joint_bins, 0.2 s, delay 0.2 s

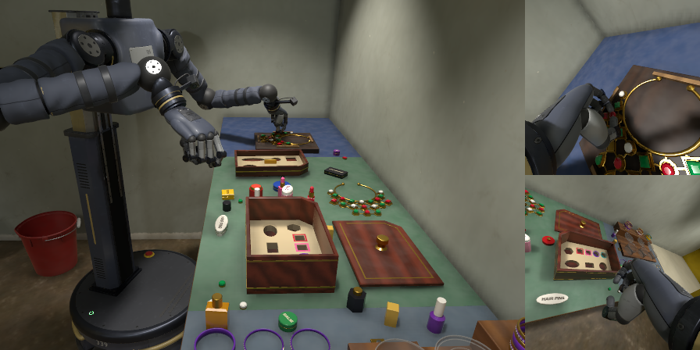R joints 32 77 -29 128 49 -79 60, 478 -364 982, 5 -2 -100, 96 -26 5, 16, tips 17 25 106, 17 68 108, 6 44 74, -10 40 66, -21 39 60. L joints 7 44 -6 105 5 -105 87, 448 497 818, 1 5 -100, -14 -99 -5, 3, tips 18 -34 106, 19 -58 108, 7 -45 63, -11 -42 56, -22 -41 51. Torso joints 683. Base. Camera 807 -1054 1290, -25 89 -39, 96 28 2

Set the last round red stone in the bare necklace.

128 128 128 128 128 128 128 42 128 128 128 128 128 128 128 128 128 128 128 128 128 128 128 128 127 128 127 127 130 128 0 128 128 128 128 128 128 128 128 128 128 128 128 128 128 128 128 128 128 128
